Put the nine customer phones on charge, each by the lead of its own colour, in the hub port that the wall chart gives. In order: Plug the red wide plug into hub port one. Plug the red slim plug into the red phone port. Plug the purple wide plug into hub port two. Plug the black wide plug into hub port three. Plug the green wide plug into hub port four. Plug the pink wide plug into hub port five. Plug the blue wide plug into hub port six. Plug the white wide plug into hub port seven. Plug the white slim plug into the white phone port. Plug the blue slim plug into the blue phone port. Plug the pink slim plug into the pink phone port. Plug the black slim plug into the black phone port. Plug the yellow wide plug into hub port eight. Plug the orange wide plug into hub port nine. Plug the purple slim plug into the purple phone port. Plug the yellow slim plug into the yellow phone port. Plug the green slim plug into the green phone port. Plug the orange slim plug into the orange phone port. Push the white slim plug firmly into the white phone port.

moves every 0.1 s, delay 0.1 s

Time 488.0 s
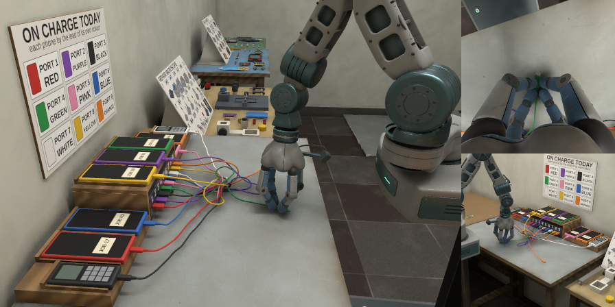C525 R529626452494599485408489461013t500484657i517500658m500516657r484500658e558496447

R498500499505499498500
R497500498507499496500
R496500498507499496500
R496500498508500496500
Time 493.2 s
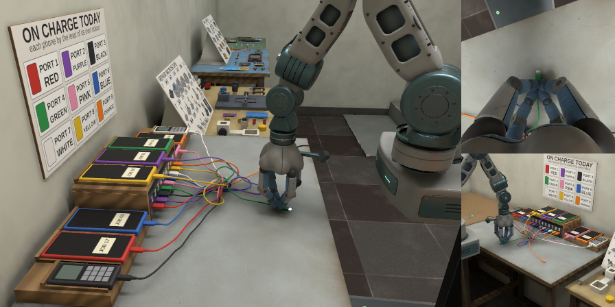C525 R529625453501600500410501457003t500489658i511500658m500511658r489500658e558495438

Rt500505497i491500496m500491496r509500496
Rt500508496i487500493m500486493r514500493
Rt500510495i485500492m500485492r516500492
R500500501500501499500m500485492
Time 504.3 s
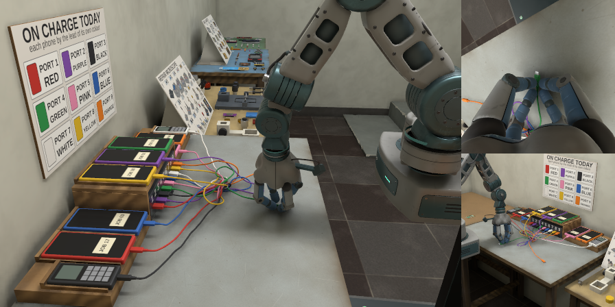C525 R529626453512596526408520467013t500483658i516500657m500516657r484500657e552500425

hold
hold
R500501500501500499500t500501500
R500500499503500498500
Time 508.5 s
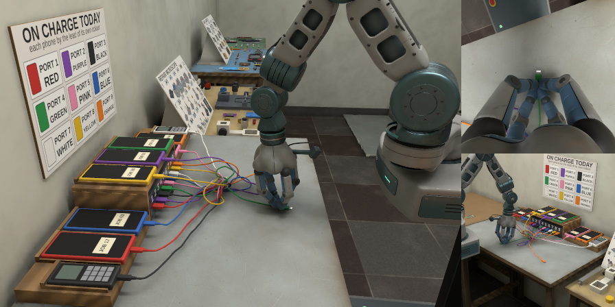C525 R529626454513599495409510460001t500487658i514500657m500507658r492500660e552498442

R500487500
R496488498500506500500
R491491497500512500500
R487491496500515499500
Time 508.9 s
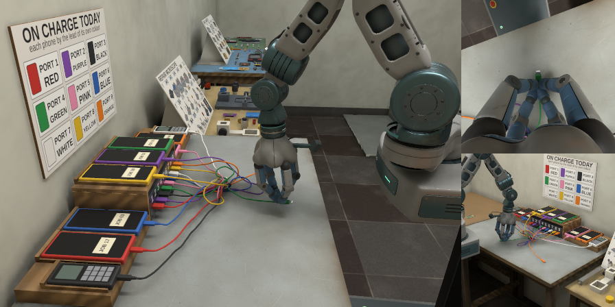C525 R528621454512599495408509463000t500488657i515500657m500506658r492500659e554495441

R486490495500517499500
R486490495499519500500
R486490495499519500500
R486490496500519500500
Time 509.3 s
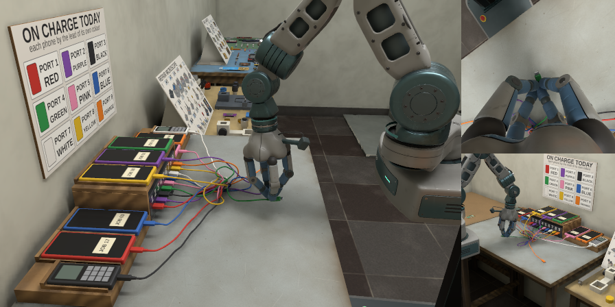C525 R522617452511599491401510487000t500490656i516500658m500506658r491500660e555495440

R486490497500518500500
R486490499500518500500
R486491501499518500500
R486491502499519500500
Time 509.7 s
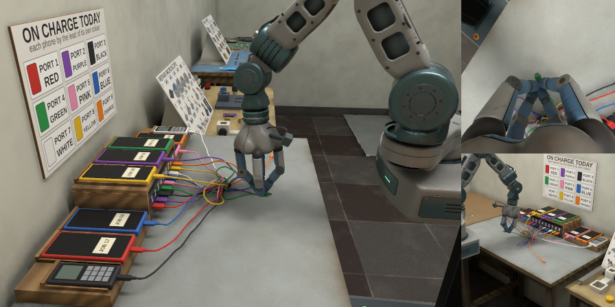C525 R516613450509599489402510515000t500491656i516500658m500506658r491500660e555494440

R486490504500519500500
R485490505500518500500
R485491506499518501500
R486491506499518500500
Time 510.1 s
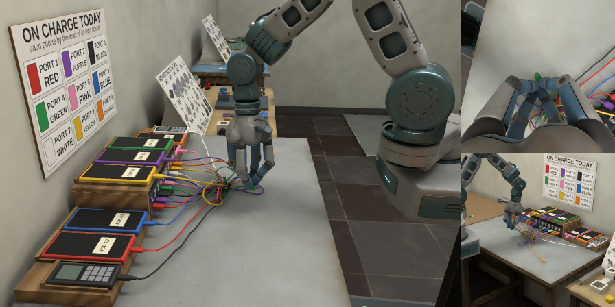C525 R510608452505599487410511542000t500491656i516500658m500506658r491500660e554494441

R486490507500519500500
R486491506500519500500
R486491506500518500500
R486491507500518500500
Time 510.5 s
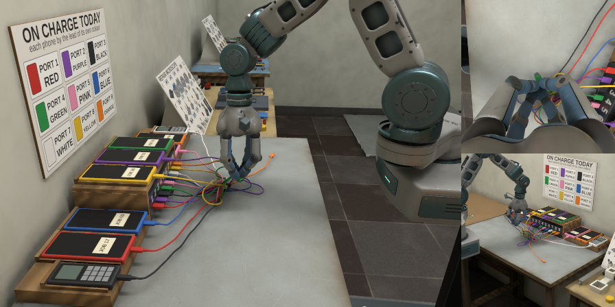C525 R504604454501599485425511565000t500491656i516500658m500506658r491500660e554494443

R485490507499518501500
R486490506499518501500
R486491506500519500500
R486492507500519500500
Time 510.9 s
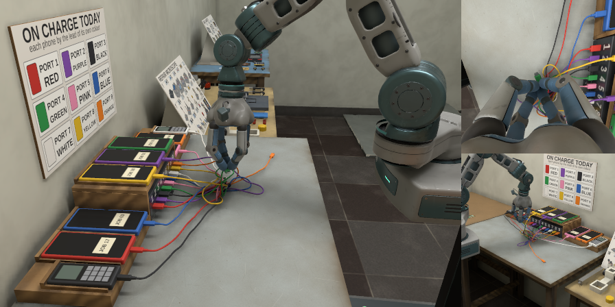C525 R497600457497599485445511583000t500491656i516500658m500506658r491500660e553494444

R486493508500518501500
R488494509500518501500
R489495510500518501500
R489497513500518501500
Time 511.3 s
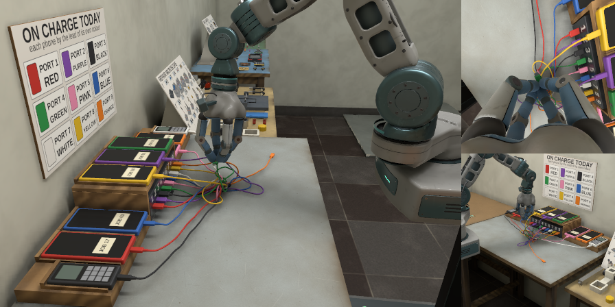C525 R491597460493599486470511595000t500491656i516500658m500506658r491500660e552494446

R489498514499519500500e496506504
R490499515499519500500
R491500515500518501500
R491501516501518501500
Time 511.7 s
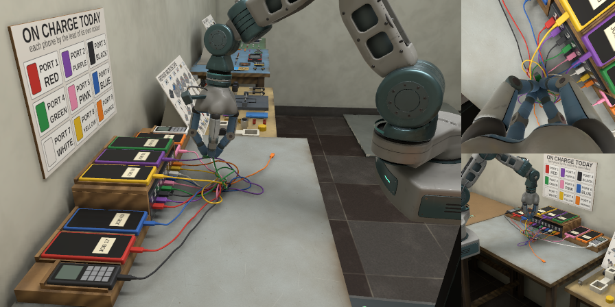C525 R487596466489599488498512599000t500491656i516500658m500506658r491500660e550496448

R491501516500518500500
R492501516500518500500
R491500516500519501500
R491500516500519501500
